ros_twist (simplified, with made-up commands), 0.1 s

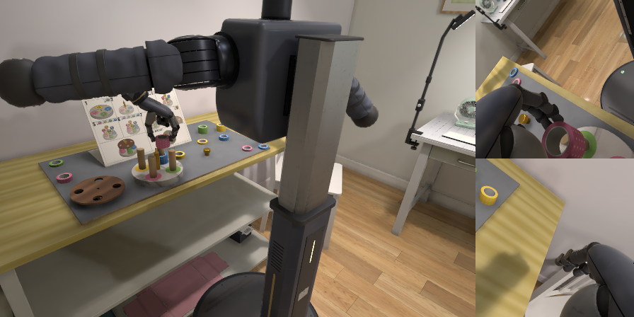R 354 -480 211, 0 0 -100, 100 0 0, 96, tips 15 -12 123, 21 106 124, 4 106 125, -13 107 122, -28 104 102. L 343 179 167, 1 0 -100, 39 92 0, 41, tips 15 -18 124, 24 -74 125, 7 -74 125, -10 -42 57, -22 -42 52. Base. Camera -491 569 550, 67 -59 -45, -64 -77 4

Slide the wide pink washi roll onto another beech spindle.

right_twist: {linear: {x: 0.000, y: 0.000, z: 0.000}, angular: {x: 0.00, y: 0.00, z: 0.00}}
right_gripper: {position: 0.096}
right_thumb: {thumb_x: 0.000, thumb_y: 0.000, thumb_z: 0.000}
right_index: {index_x: 0.000, index_y: 0.000, index_z: 0.000}
right_middle: {middle_x: 0.000, middle_y: 0.000, middle_z: 0.000}
right_ring: {ring_x: 0.000, ring_y: 0.000, ring_z: 0.000}
right_little: {little_x: 0.000, little_y: 0.000, little_z: 0.000}
left_twist: {linear: {x: -0.008, y: 0.123, z: -0.039}, angular: {x: 0.01, y: 0.01, z: -0.38}}
left_gripper: {position: 0.026}
left_thumb: {thumb_x: 0.000, thumb_y: 0.000, thumb_z: 0.000}
left_index: {index_x: 0.000, index_y: 0.000, index_z: 0.000}
left_middle: {middle_x: 0.000, middle_y: 0.000, middle_z: 0.000}
left_ring: {ring_x: 0.000, ring_y: 0.000, ring_z: 0.000}
left_little: {little_x: 0.000, little_y: 0.000, little_z: 0.000}
cmd_vel: {linear: {x: 0.000, y: 0.000}, angular: {z: 0.00}}
